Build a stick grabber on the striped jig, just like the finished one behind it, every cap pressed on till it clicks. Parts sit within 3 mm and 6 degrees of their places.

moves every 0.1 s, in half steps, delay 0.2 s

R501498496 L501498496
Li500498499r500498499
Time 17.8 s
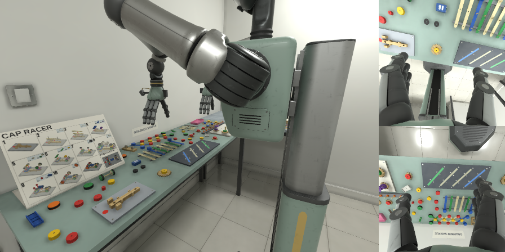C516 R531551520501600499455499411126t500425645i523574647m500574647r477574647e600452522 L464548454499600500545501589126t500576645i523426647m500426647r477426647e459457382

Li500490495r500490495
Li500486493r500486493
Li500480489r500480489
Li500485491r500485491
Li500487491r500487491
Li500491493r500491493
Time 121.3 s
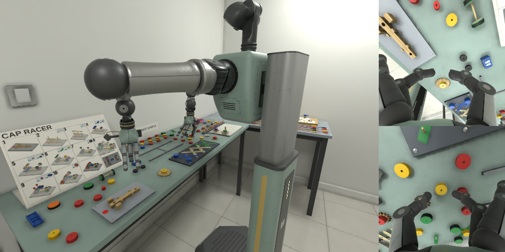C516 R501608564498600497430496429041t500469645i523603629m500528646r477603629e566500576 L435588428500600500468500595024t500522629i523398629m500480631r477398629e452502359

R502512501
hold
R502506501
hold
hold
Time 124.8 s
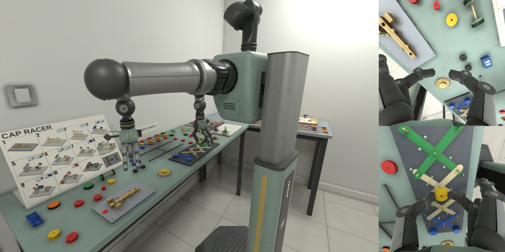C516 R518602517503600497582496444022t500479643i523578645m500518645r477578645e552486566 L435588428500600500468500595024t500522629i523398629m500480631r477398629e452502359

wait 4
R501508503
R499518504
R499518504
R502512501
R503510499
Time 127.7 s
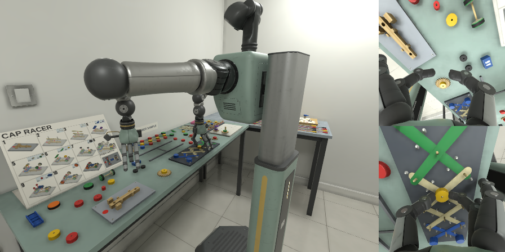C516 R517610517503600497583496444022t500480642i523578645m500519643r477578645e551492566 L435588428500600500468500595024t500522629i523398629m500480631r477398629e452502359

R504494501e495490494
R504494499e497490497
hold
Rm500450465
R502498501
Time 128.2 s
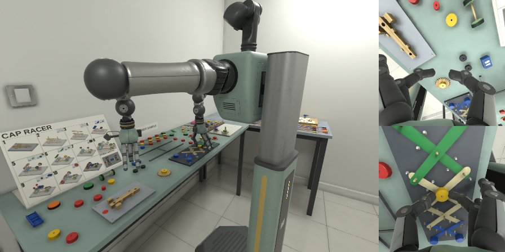C516 R517609518503600497582496443022t500480643i523578645m500519644r477578645e551491566 L435588428500600500468500595024t500522629i523398629m500480631r477398629e452502359

hold
hold
hold
R502502501t500519493m500470487
R502504501t500501500m500499500
R503504499t500499500m500499500
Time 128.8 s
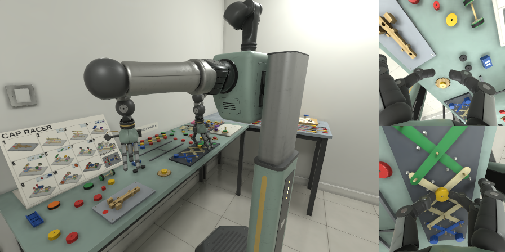C516 R517609518503600497582496443023t500480643i523578645m500520645r477578645e551491566 L435588428500600500468500595024t500522629i523398629m500480631r477398629e452502359

Rm500500499
R504502499t500500499m500500499
hold
Rt500497499m500503500
R502498501t500497500
R502488501t500497500m500503501
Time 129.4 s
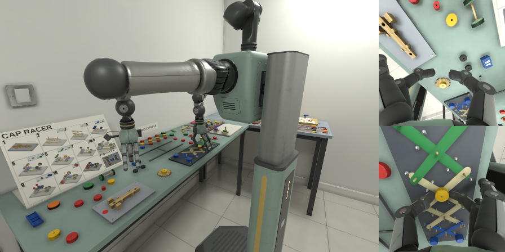C516 R517610518503600497582496443028t500476643i523578645m500522644r477578645e551491566 L435588428500600500468500595024t500522629i523398629m500480631r477398629e452502359

R502476501500502500500t500498501i500507496r500507496
R504462508500514500500t500497501i500514492m500503501r500514492
R506454521500532500500t500496502i500516490m500503501r500516490
R509462545500562500500i500513491m500503501r500513491
R510474568500586500500i500511492r500511492e562492536
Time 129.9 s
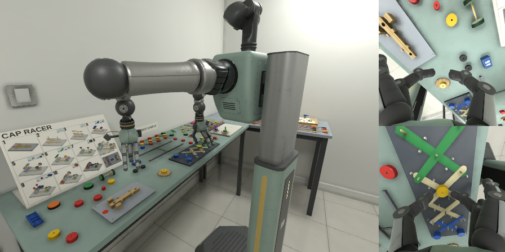C516 R517603520503600497575496434036t500472644i523590639m500526646r477590639e554487568 L435588428500600500468500595024t500522629i523398629m500480631r477398629e452502359

R512488590500600500500e572502539
R515496599500602500500t500499500i500505496r500505496e576512538
R517500601498602499500i500503498r500503498e577512534
R515500601500602500500i500502498r500502498
R515500595500604500500
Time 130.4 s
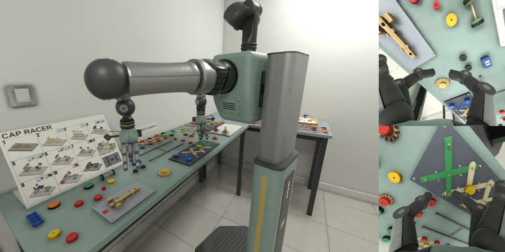C516 R520600543500600495494495400040t500470645i523601630m500528646r477601630e575488578 L435588428500600500468500595024t500522629i523398629m500480631r477398629e452502359

R513500586500602500500m500501500
R512502571500592500500e535514509
R510508555500582500500
R508518536500560500500
R506526521500538500500
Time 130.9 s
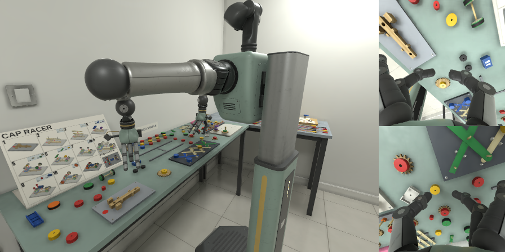C516 R523601565497600497417496444041t500470645i523602629m500529646r477602629e588492582 L435588428500600500468500595024t500522629i523398629m500480631r477398629e452503359

R501520509502520501500
R501512503
hold
hold
hold
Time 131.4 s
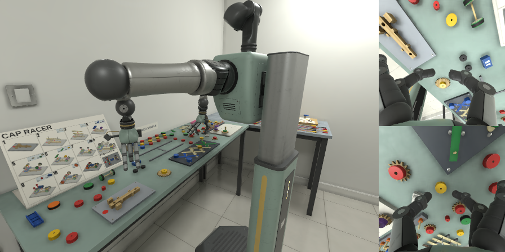C516 R523605568497600498408496460041t500470645i523602629m500529646r477602629e589496583 L435588428500600500468500595024t500522629i523398629m500480631r477398629e452503359

R503510499
R503522499
R503530499
R501532498
R503526499
R503514499
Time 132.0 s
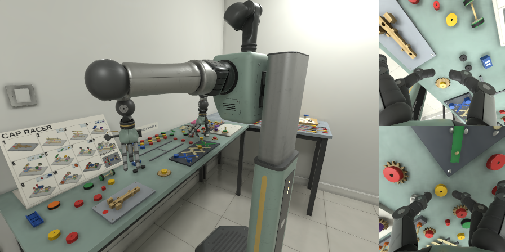C516 R523610568497600498408496460041t500470645i523602629m500529646r477602629e587500583 L435588428500600500468500595024t500522629i523398629m500480631r477398629e452503359

hold
R502504501
Rt500500501
hold
Rt500500501m500499501
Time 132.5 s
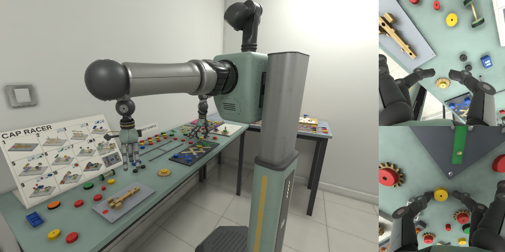C516 R523613568497600499408497460041t500470645i523602629m500529646r477602629e586501583 L435588428500600500468500595024t500522629i523398629m500480631r477398629e452503359

R502502501t500504500m500496500
R502500501t500507500m500492500
Rt500510500m500495500
Rt500505500m500495500
Rt500505500m500495500
Rt500506498i500500501m500490497r500500501
Rt500522491i500497503m500469485r500497503
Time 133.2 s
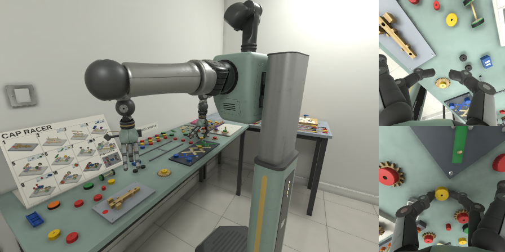C516 R523612568497600499408497460027t500477645i523602629m500521647r477602629e587500583 L435588428500600500468500595024t500522629i523398629m500480631r477398629e452503359

R503498499t500534482i500494505m500453469r500494505
R502488501t500535480i500494505m500452466r500494505e498488499
R503474499500498500500i500494505m500452467r500494505
R504458495500486500500t500533482i500494505r500494505
R504452487500470500500i500493505r500493505
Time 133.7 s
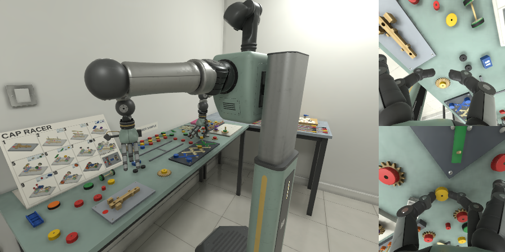C516 R523609568497600498409497458022t500480643i523596635m500520646r477596635e587498583 L435588428500600500468500595024t500522629i523398629m500480631r477398629e452502359

R507460471500442500500i500493505r500493505
R508474454500414500500i500494504r500494504e487472494
R510486440500400500500i500495503r500495503e479474493
R511494432500396500500e468478490
R511498430500396500500e462482488
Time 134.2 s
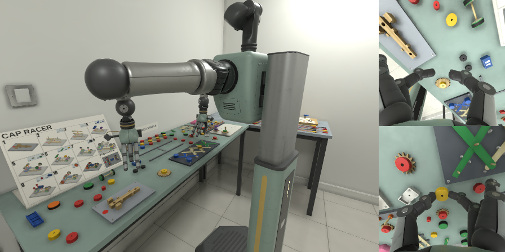C516 R525601558498600497449496414022t500480643i523587641m500520646r477587641e586491582 L435588428500600500468500595024t500522629i523398629m500480631r477398629e452503359

R511500430500396500500t500532483i500497501r500497501e460486488
R511498432500396500500e460486488
R511498436500396500500i500496502r500496502e457484484
R510500449500404500500i500495502r500495502e459484483
R508500461499416502500e465488483
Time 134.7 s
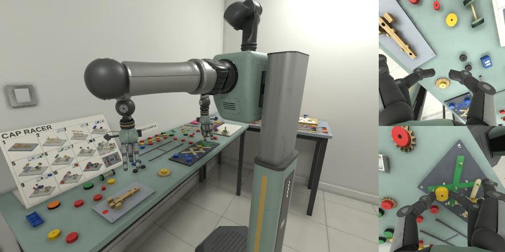C516 R527601540502600496544496410022t500480643i523583643m500520646r477583643e575486578 L435588428500600500468500595024t500522629i523398629m500480631r477398629e452502359

R506504473499436502500e474496488
R505508485500458500500e488514498
R502510492500480500500e495526503
R503510499500494500500e504524508
hold
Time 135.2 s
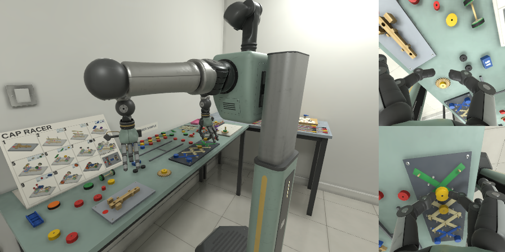C516 R528603533503600497583496444022t500480643i523578645m500520646r477578645e569487576 L435588428500600500468500595024t500522629i523398629m500480631r477398629e452502359

hold
hold
hold
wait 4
R501504503
R501508504
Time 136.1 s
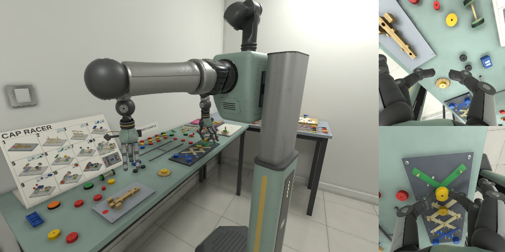C516 R528604533503600497583496444022t500480643i523578645m500520646r477578645e570488577 L435588428500600500468500595024t500522629i523398629m500480631r477398629e452502359

R501510503
R500510500
R502510501
R502512501
R503512499
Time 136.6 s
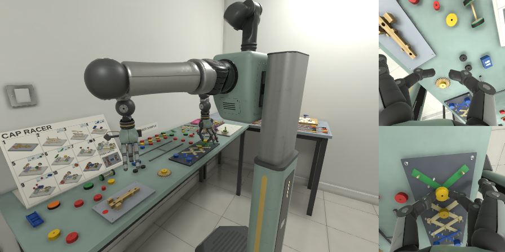C516 R528606534503600497583496444022t500480643i523578645m500520646r477578645e569490577 L435588428500600500468500595024t500522629i523398629m500480631r477398629e452502359

R503512499
R502510501
R502510501
hold
hold
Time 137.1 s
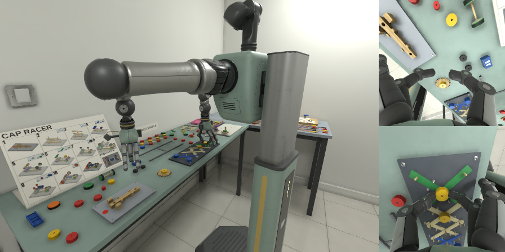C516 R528610534503600497583496444022t500480643i523578645m500520645r477578645e568493577 L435588428500600500468500595024t500522629i523398629m500480631r477398629e452502359

R504514499
R504522499
R504528499
R504532499t500534481m500451466e497532501
R504530499500498500500t500535480m500449464e499534502
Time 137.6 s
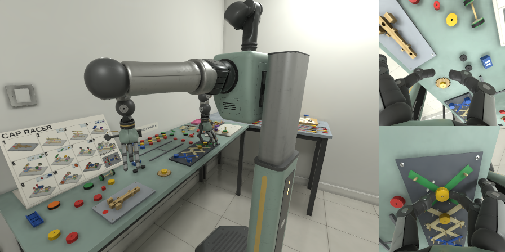C516 R527611534503600498583496444022t500481643i523578645m500520645r477578645e568494577 L435588428500600500468500595024t500522629i523398629m500480631r477398629e452502359

R506530500
R506526500
R506522500e503528503
R506514500e505522504
R506506500e500510500
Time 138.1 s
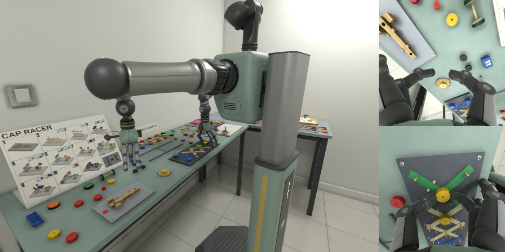C516 R527611534503600498584496445022t500481642i523578645m500521644r477578645e570497577 L435588428500600500468500595024t500522629i523398629m500480631r477398629e452502359

R504500499e498500499
R504496499
R504492499
R504492501
hold
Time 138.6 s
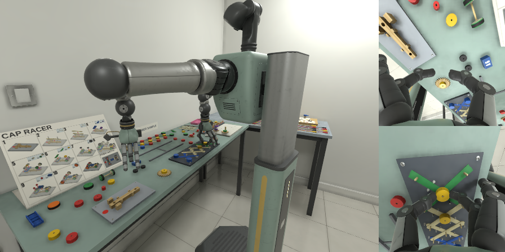C516 R527610534503600497583496445022t500481642i523578645m500521645r477578645e570496578 L435588428500600500468500595024t500522629i523398629m500480631r477398629e452503359

Rm500448463
R503498499
hold
hold
R502502501t500527487m500457475
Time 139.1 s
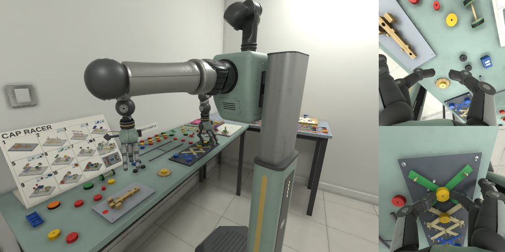C516 R527609534503600497583496445022t500481642i523578645m500521645r477578645e570496578 L435588428500600500468500595024t500522629i523398629m500480631r477398629e452502359

R502506501t500510497m500483495
Rt500499500m500500501
R503502499
Rt500500499m500500499
Rt500500499m500500499
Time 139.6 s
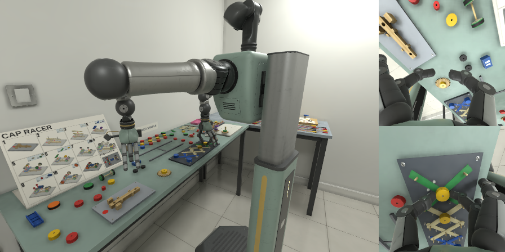C516 R527610534503600497583496445027t500479643i523578645m500523646r477578645e570496578 L435588428500600500468500595024t500522629i523398629m500480631r477398629e452502359

Rt500498499m500502499
R504498501t500494501i500508496m500505500r500508496
R504488501t500492502i500516491m500506501r500516491
R502476501i500516490m500504501r500516490
R492460504500496500500i500515490r500515490
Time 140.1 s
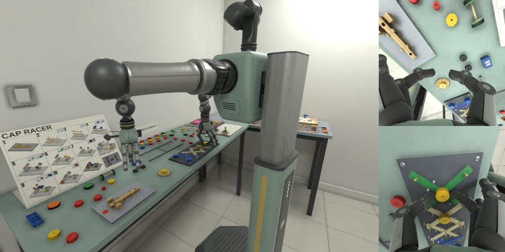C516 R528609534503600497584496445035t500474643i523585641m500527646r477585641e571496578 L435588428500600500468500595024t500522629i523398629m500480631r477398629e452502359

R479450512500490500500
R456456528500480500500i500507495r500507495
R432470544500472500500e470470482
R407482557500468500500i500502498r500502498
R394492564500466500500
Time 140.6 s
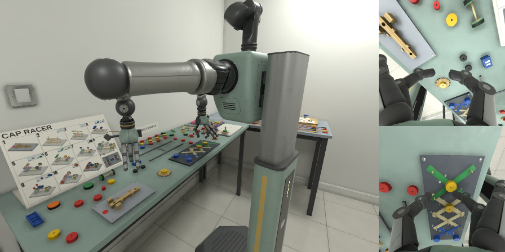C516 R518599540504600498590496457041t500470644i523602630m500529646r477602630e568488576 L435588428500600500468500595024t500522629i523398629m500480631r477398629e452502359

R391498567501466503500
R393500567501466503500i500503497r500503497
R401498564502466501500
R412500554501468503500
R425506546501470503500
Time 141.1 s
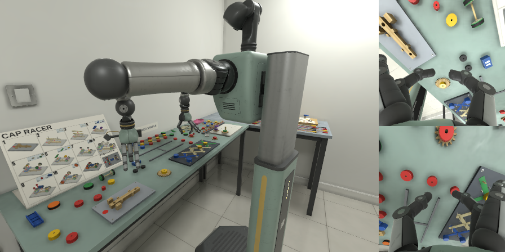C516 R489598557504600499599496488041t500470644i523600631m500529646r477600631e551488565 L435588428500600500468500595024t500522629i523398629m500480631r477398629e452502359

R447516536502474501500
R465524525501482503500e464538468
R481530515501488503500e478546483
R494524506e488540490
R501512503
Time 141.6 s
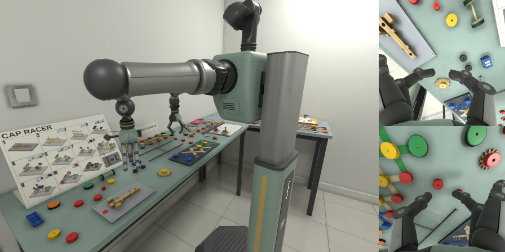C516 R474604566504600500599496510041t500470644i523600631m500529646r477600631e539497555 L435588428500600500468500595024t500522629i523398629m500480631r477398629e452503359

hold
hold
hold
R502508501
R500520500
R500530500
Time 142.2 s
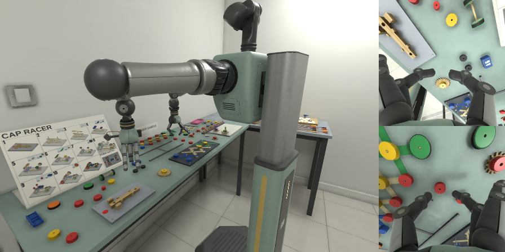C516 R474606566503600500599497509041t500470644i523600631m500529646r477600631e538500555 L435588428500600500468500595024t500522629i523398629m500480631r477398629e452503359

R500532500
R503522499
R504512499
hold
Rt500499501
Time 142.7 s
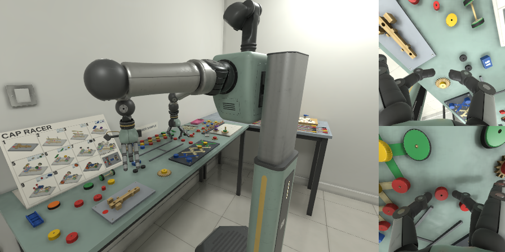C516 R473613566503600500599497510041t500470644i523600631m500529646r477600631e537505553 L435588428500600500468500595024t500522629i523398629m500480631r477398629e452503359

Rt500498501
hold
Rt500500501i500502498m500499500r500502498
R504500499t500504500m500495500
Rt500508500m500492500
R505500497t500505500m500495500
R505498497t500505500m500495500
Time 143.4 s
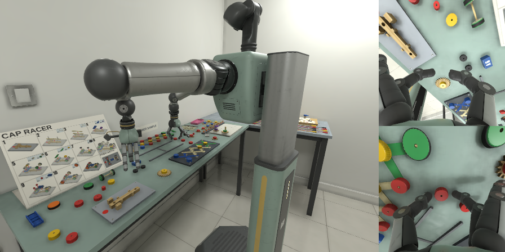C516 R473613566503600500600497510035t500473645i523600632m500525646r477600632e537505554 L435588428500600500468500595024t500522629i523398629m500480631r477398629e452503359

Rt500505500m500495500
hold
Rt500514495i500501499m500479491r500501499
R504498501t500527487i500499501m500460477r500499501
R504486501t500533482i500495504m500453468r500495504
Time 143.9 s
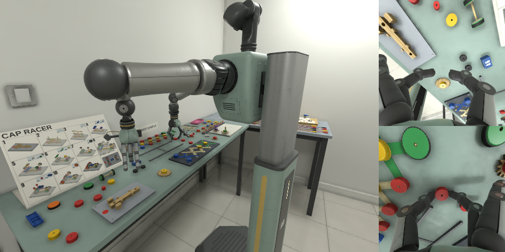C516 R473612566503600500599497509025t500477645i523599632m500520647r477599632e537504554 L435588428500600500468500595024t500522629i523398629m500480631r477398629e452503359

R505470497t500531484i500494505m500456472r500494505
R510450486500506500500i500493505m500455472r500493505
R520440470500514500500i500494504r500494504
R537448442500524500500i500495503m500455471
R552464412498534499500i500495503r500495503
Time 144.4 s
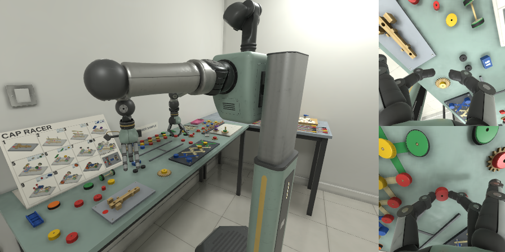C516 R475603563503600500600497504023t500479644i523591639m500520646r477591639e540497557 L435588428500600500468500595024t500522629i523398629m500480631r477398629e452503359

R565480390498538499500i500494503r500495503
R573492380500538500500i500494503r500495503
R570498381498538499500
R566498387498540499500i500495502r500497502e503504503
R557500405498538499500e490490491
